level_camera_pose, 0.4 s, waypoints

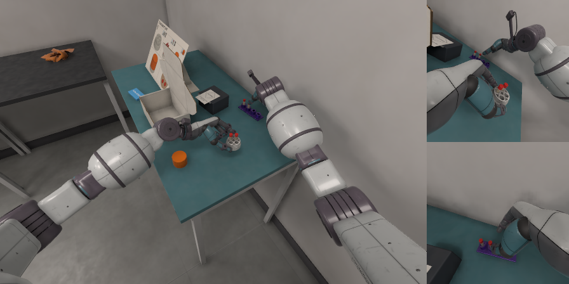R 202 589 797, -36 82 44, 78 0 63, 20, tips 21 30 153, 23 87 155, 9 54 93. L 69 586 523, 80 50 -33, -38 -1 -93, 32, tips 21 -22 153, 22 -92 154, 9 -56 78. Base. Head 7 48. Camera 676, 0 75 66, 100 0 0
R550647449464582544578500563020t500500500i500500500m500500500 L517646381580550467462499407032t500500500i500500500m500500500 B500500500 E500500

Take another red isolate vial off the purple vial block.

R549651451464582544578500563016t501502500i500498500 L517646381580550467462499407016t504465491i506535490
